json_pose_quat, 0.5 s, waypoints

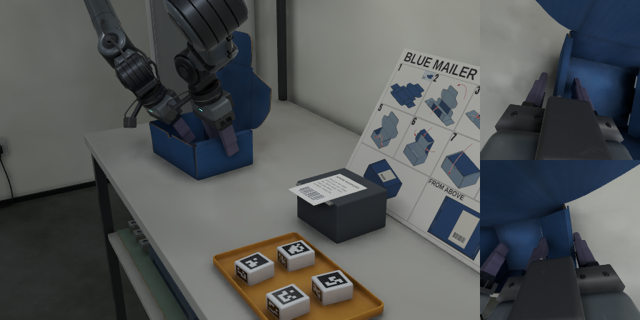R 373 -16 59, 31 13 -94, 13 -99 -10, 52. L 347 170 30, 52 6 -85, 13 -99 1, 50. Base. Camera -128 -1113 511, 41 83 -38, 89 -46 -4
{"right": {"position": [0.373, -0.016, 0.059], "rotation": [0.057, -0.984, -0.054, -0.158], "gripper": 0.052}, "left": {"position": [0.347, 0.170, 0.030], "rotation": [0.014, -0.960, -0.062, -0.271], "gripper": 0.050}, "base": [0.000, 0.000, 0.000]}

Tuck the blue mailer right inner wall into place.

{"right": {"position": [0.372, -0.028, 0.042], "rotation": [0.014, -0.967, -0.059, -0.248], "gripper": 0.022}, "left": {"position": [0.347, 0.173, 0.022], "rotation": [0.018, -0.957, -0.061, -0.283]}}
